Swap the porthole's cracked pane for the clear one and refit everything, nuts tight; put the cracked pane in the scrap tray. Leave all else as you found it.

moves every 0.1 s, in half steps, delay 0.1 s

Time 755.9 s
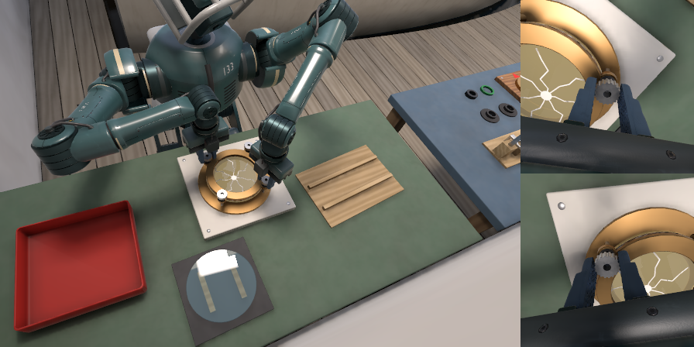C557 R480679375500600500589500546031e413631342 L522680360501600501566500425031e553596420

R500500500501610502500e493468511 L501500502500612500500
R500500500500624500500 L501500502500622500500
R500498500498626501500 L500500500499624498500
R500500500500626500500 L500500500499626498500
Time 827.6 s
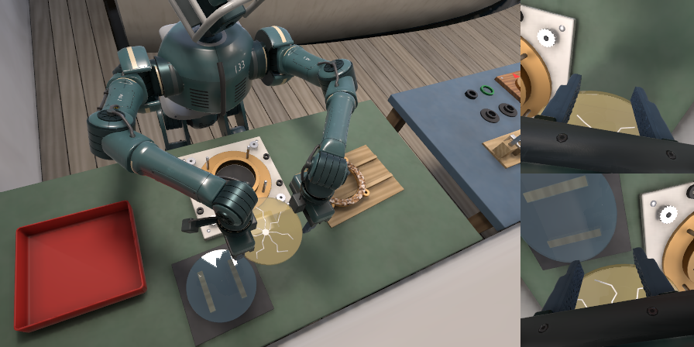C557 R500669308501600502460499592060e437625349 L541669328499600501540501408061e560621401

L482498486496500505500
R517498508503500493500 L480498494
hold
hold
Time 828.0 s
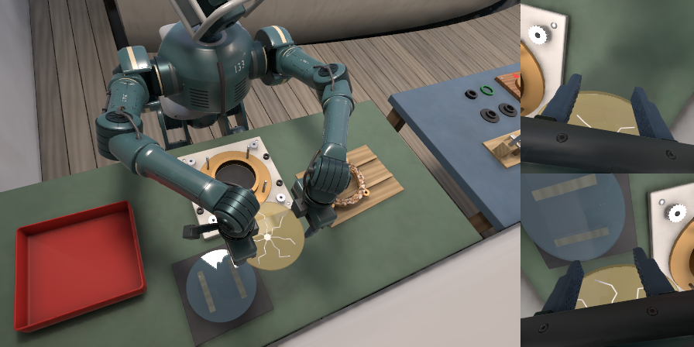C557 R501669306502600501460500592060e440626349 L542669326499600500540501409061e557623399

B500500499
B500497493
R518496510 B500490481
B500483465
B500476451
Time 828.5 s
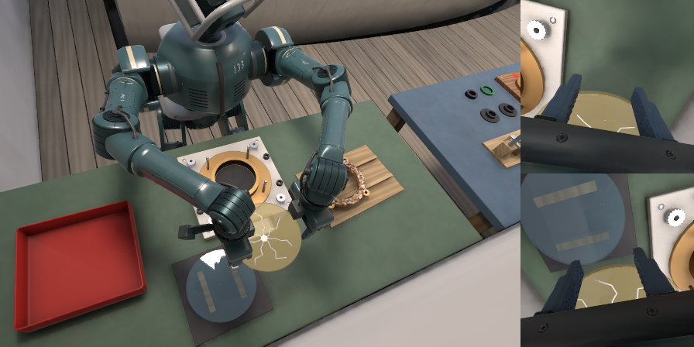C557 R497669305502600501462500593060e437626349 L538669324499600500538501408061e555623396

R515498509 B500472441
B500468433
B500465428
B499464425
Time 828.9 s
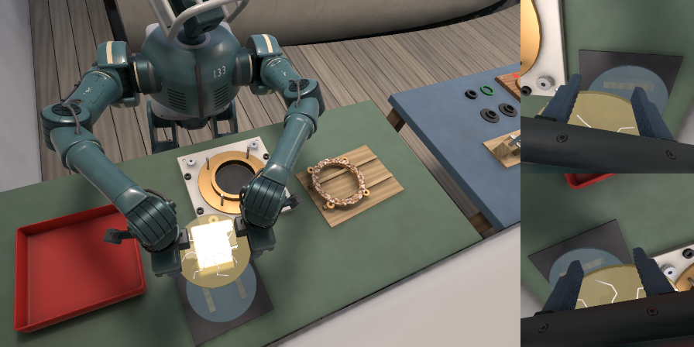C557 R462669299502600501478500597060e410626352 L506669311499600500523501403061e534623380

B499464426
B499467430
B500470437
L480498503 B500475447
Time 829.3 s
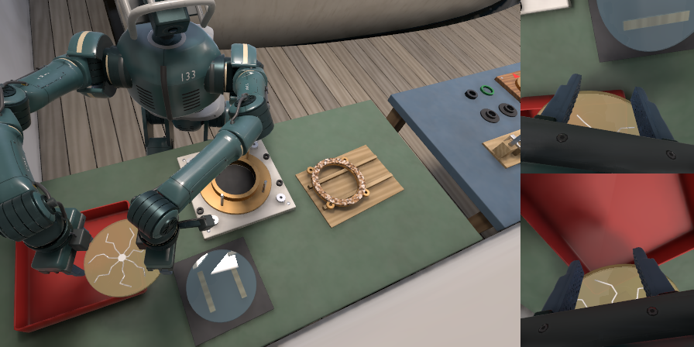C557 R415669299503600500499500600060e376626363 L461669302499600501502501400061e503623364

B500481460
B500488474
B500495488
hold
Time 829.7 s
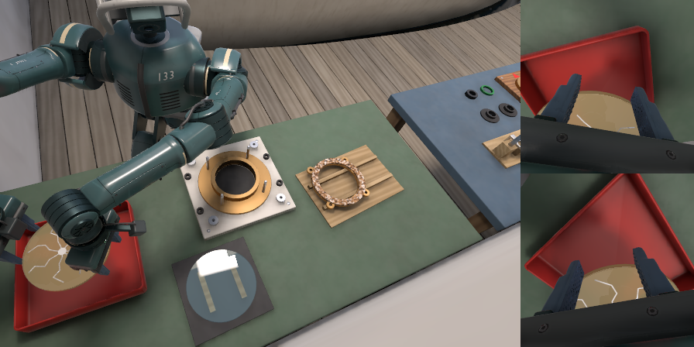C557 R388669305503600500511500599060e357626372 L434669302500600501489501401061e483623357

hold
hold
hold
R518512503 L479512508
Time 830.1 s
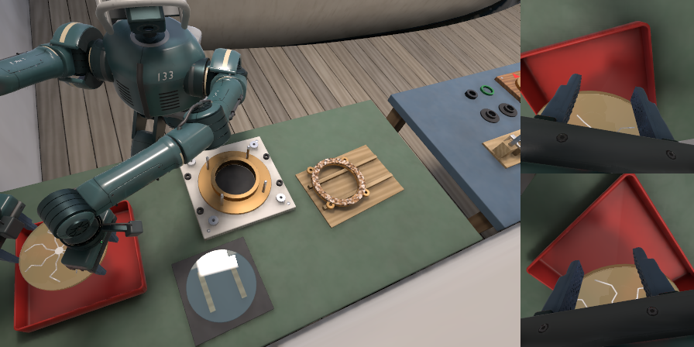C557 R388669305502600500512500599060e357626373 L433669302499600501489501401061e483623357

R519528505 L478530509
R518554506 L477554512
R519572507 L477572512
R518580506 L479580511
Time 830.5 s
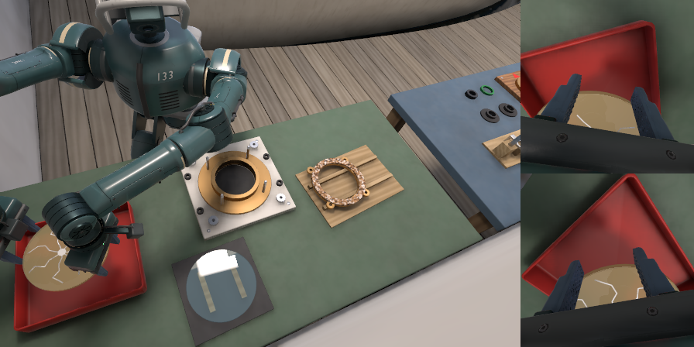C557 R387675305502600500512500599060e354628373 L433675302499600501489500401061e485625356

R521578503 L479580508
R520568502 L478570507
R520560502 L478560507
R522542501 L480542505
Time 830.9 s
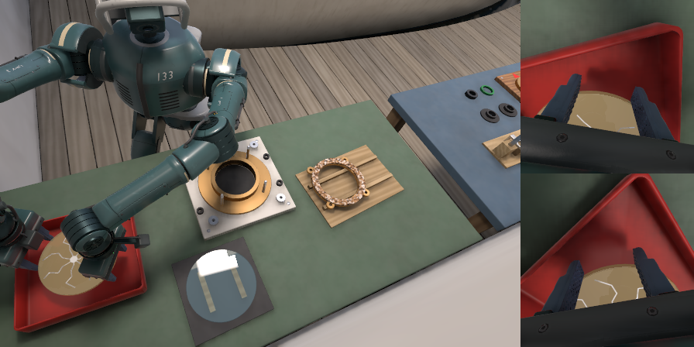C557 R387691306502600500512499599060e351635372 L432691303499600501489501401061e488631354

R522528501 L481530507
R517514501 L484516505
R513506502 L489506505
R504502502 L495502503
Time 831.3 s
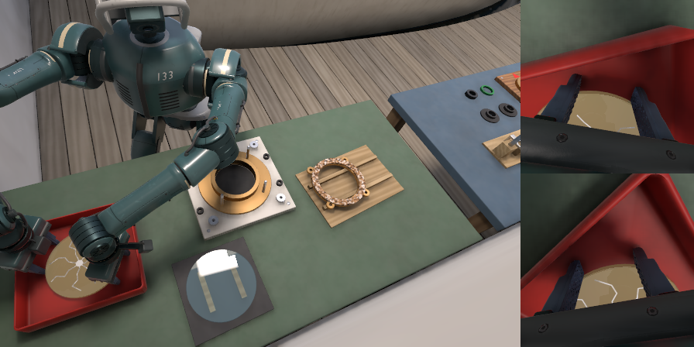C557 R387698306502600500512500599060e350638371 L433698303499600501489501401061e488634353

R498498504 L504498502
R495482503500500496500 L506482501
R494460501 L507460500
R496436500 L504436500
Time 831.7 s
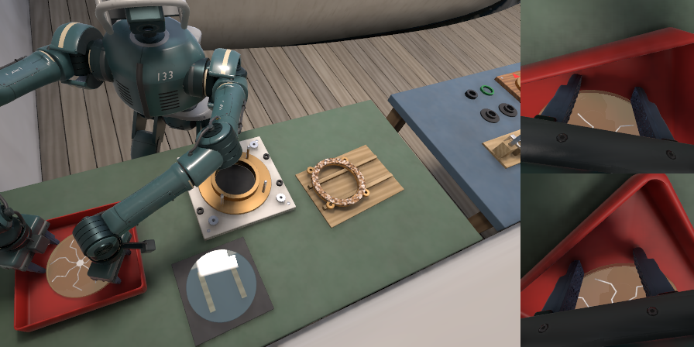C557 R386697307505600500511500599060e348637372 L433697303497600501488501401060e490633353

R496418500 L503418498
R500408500500502500500 L508408495500502500500
R504408500500504500500 L514410492500504500500
R509428499500506500500 L516428488500506500500
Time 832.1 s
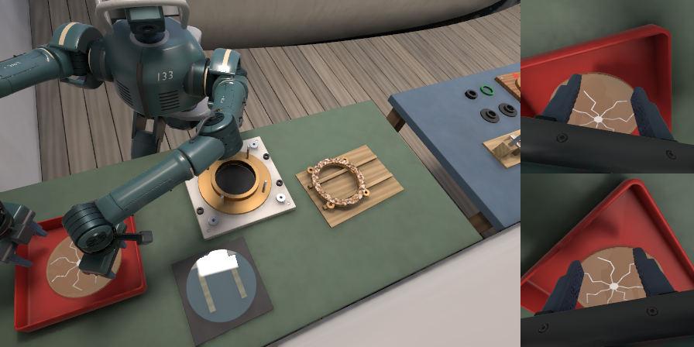C557 R386682307505600499512500599060e349631374 L434682303496600501488500401060e490627355

R511454498501506502500 L511452488500506500500
R506478499 L506478491
R503492498 L502494496500502500500
L502500499
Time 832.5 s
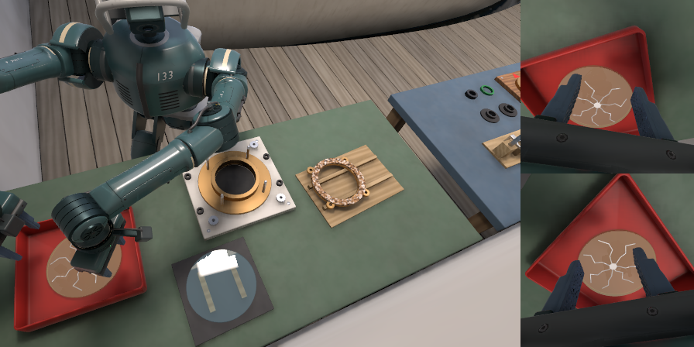C557 R388670306505600499516500599060e353626374 L437670301496600501485500401060e488624356

hold
hold
hold
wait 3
B500501504
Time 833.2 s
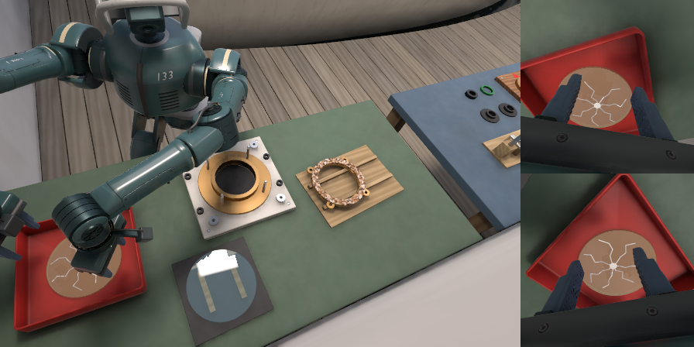C557 R388670306505600499516500599060e354626374 L437670301496600501484500401060e488624356

B502501515
B505502532
B508502548
B509503560
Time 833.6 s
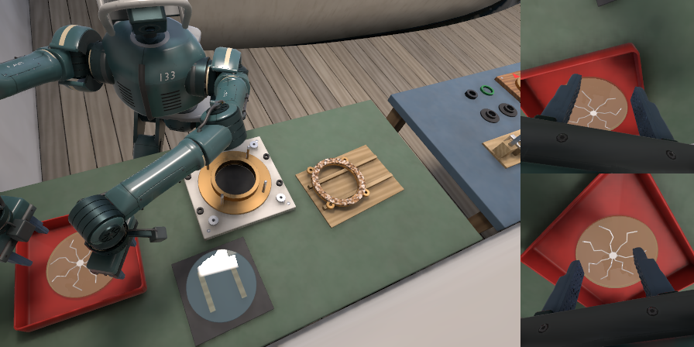C557 R396670302505600500510500600060e357626369 L446670300496600501490500401060e492624358

B510504568
B511505572
B511504572
B510504567
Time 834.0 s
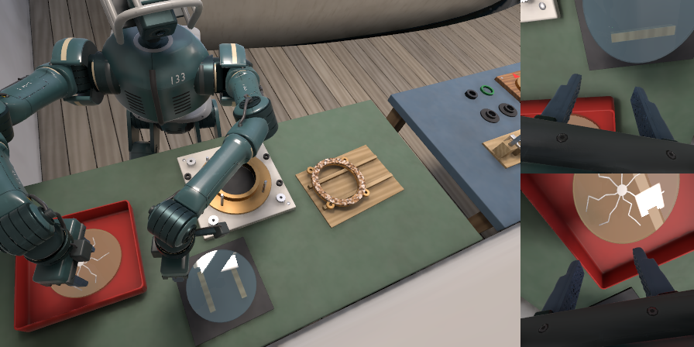C557 R427670293505600501490500599060e374626351 L476670299496600500510500400060e509624365

B509503557
B507502543
L500500500 B504501528
B502501513
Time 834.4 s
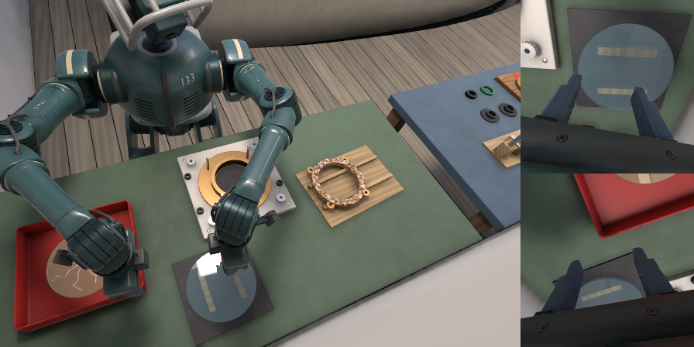C557 R452670289504600501475500597060e392626338 L499670303496600499525500403060e523624374

B508501514
B518501526
R503502498502500499500 B525502538
B523502536
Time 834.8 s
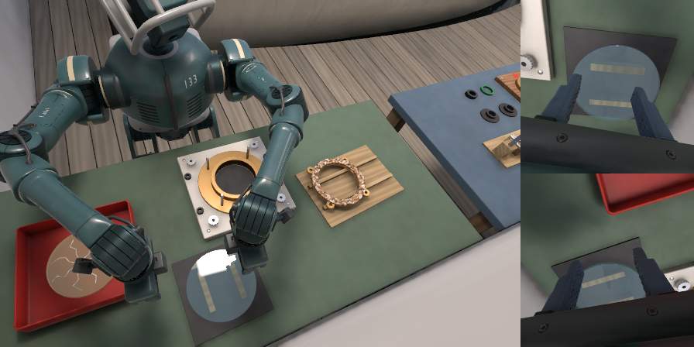C557 R462670286505600501469500595060e399626332 L508670303496600499530500405060e528624376

B514501522
R497498502 L497498502
hold
hold
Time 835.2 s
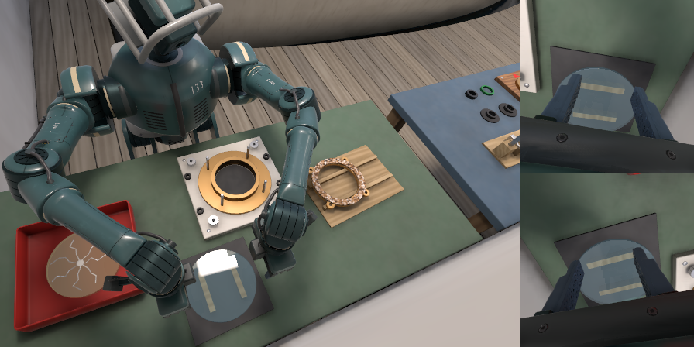C557 R472670282505600503464499593060e409626323 L518670302496600499535500406060e534624376

hold
hold
hold
R499512498 L500512500
R498528497 L503528501
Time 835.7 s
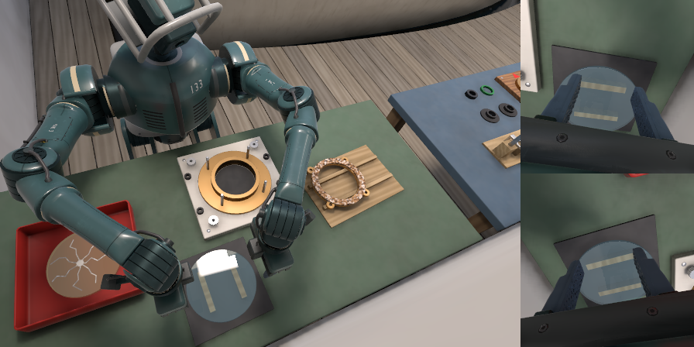C557 R472670283505600502464500593060e409626324 L517671302496600499535500406060e534624376

R497552495 L506552501
R497568495 L506568501
R498574497 L502574499
R500570500 L500570500
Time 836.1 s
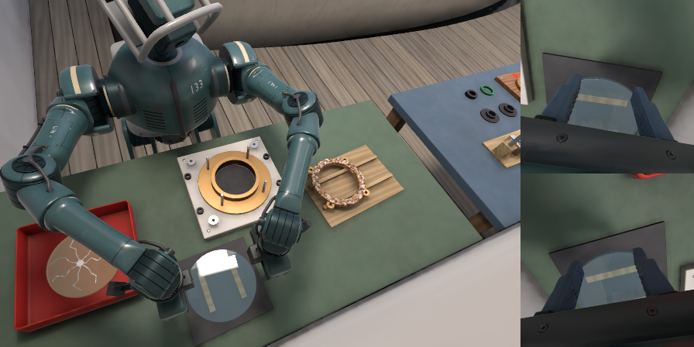C557 R471681282505600503464499593060e407630322 L518682302496600499535500406060e537627376

R500558500 L499558498
R503544501 L499546498
R503528501 L497528499
R501516502 L498516501
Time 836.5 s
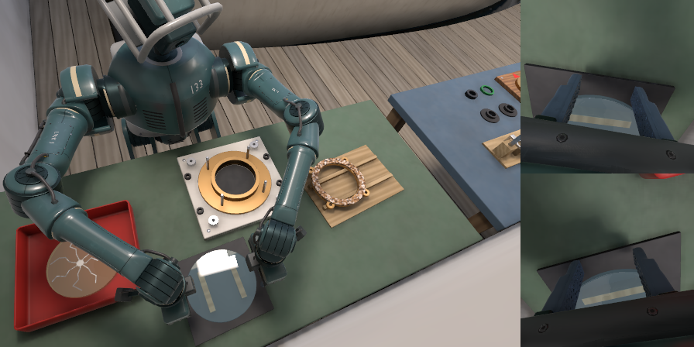C557 R471693282505600502464499593060e406636320 L518693302496600499535500406060e539632375

hold
hold
L500500500
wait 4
L497500499
hold
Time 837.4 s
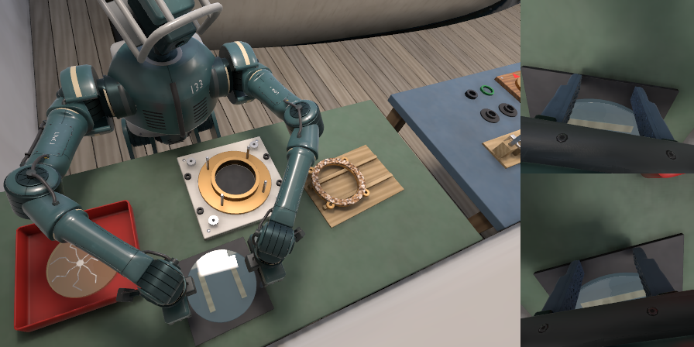C557 R471694282505600502464499593060e406637320 L518694302496600499535500406060e539633375

hold
hold
R506500501 L496498498
R509500504 L490498495
R517500508 L481500493
